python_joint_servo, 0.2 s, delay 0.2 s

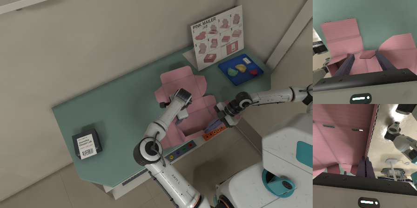R joints 98 42 -104 112 -71 48 -27, 415 -19 893, 0 58 -82, -100 3 2, 3. L joints 110 24 -111 86 -80 73 -35, 556 109 921, 20 -2 -98, 98 -6 20, 83. Torso joints 303. Base. Camera 102 419 1902, 48 -21 -85, -40 -92 0
right.servo_j([1.713, 0.740, -1.817, 1.956, -1.238, 0.835, -0.470])
right.gripper.move(0.003)
left.servo_j([1.920, 0.424, -1.929, 1.494, -1.391, 1.271, -0.613])
left.gripper.move(0.083)
torso.move(0.303)
base.move(0.000, 0.000, 0.000)

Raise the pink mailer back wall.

right.servo_j([1.723, 0.735, -1.827, 1.957, -1.262, 0.825, -0.428])
right.gripper.move(0.000)
left.servo_j([1.922, 0.419, -1.904, 1.482, -1.239, 1.409, -0.652])
left.gripper.move(0.082)
torso.move(0.302)
